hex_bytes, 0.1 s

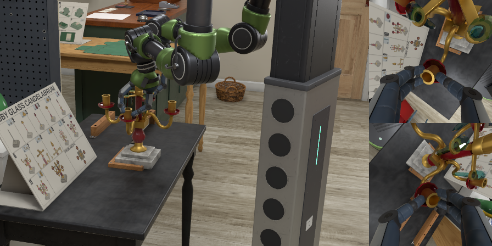R -110 528 1917, -36 89 -28, -75 -46 -49, 20, tips 0 -19 144, 12 19 146, -12 18 146. L -159 528 1684, -43 90 3, 90 43 3, 20, tips 0 18 144, 12 -19 146, -12 -18 146. Base. Camera 1491, 1 32 95, 100 -3 0

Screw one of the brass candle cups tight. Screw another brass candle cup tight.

8098007FE7FE6D4A70F5A8008008008008008008008008007F98017FF801925A72F56800800800800800800800800800800800800
